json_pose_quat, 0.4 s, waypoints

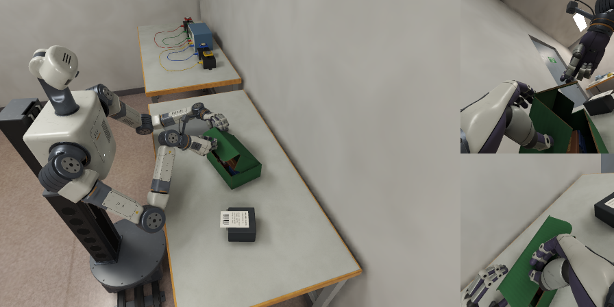R 556 85 1013, 44 77 -46, 77 -58 -25, 5, tips 15 37 124, 23 57 125, 6 56 125, -10 40 66, -22 39 60. L 597 193 966, 38 -79 -48, -32 38 -87, 73, tips 15 -2 125, 21 -90 125, 4 -90 126, -13 -85 121, -27 -87 109. Base. Camera 538 -845 1807, 8 72 -69, 99 -11 0
{"right": {"position": [0.556, 0.085, 1.013], "rotation": [0.324, -0.791, -0.320, -0.408], "gripper": 0.005, "thumb": [0.015, 0.037, 0.124], "index": [0.023, 0.057, 0.125], "middle": [0.006, 0.056, 0.125], "ring": [-0.010, 0.040, 0.066], "little": [-0.022, 0.039, 0.060]}, "left": {"position": [0.597, 0.193, 0.966], "rotation": [0.083, -0.241, 0.827, -0.501], "gripper": 0.073, "thumb": [0.015, -0.002, 0.125], "index": [0.021, -0.090, 0.125], "middle": [0.004, -0.090, 0.126], "ring": [-0.013, -0.085, 0.121], "little": [-0.027, -0.087, 0.109]}, "base": [0.000, 0.000, 0.000]}

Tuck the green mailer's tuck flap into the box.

{"right": {"gripper": 0.006, "thumb": [0.015, 0.036, 0.124], "index": [0.024, 0.057, 0.125], "middle": [0.007, 0.059, 0.126], "little": [-0.021, 0.039, 0.060]}, "left": {"position": [0.618, 0.217, 0.986], "rotation": [0.040, -0.304, 0.826, -0.472], "gripper": 0.076, "thumb": [0.015, -0.002, 0.124], "index": [0.021, -0.092, 0.125], "middle": [0.004, -0.093, 0.126], "ring": [-0.013, -0.093, 0.121], "little": [-0.027, -0.094, 0.107]}}
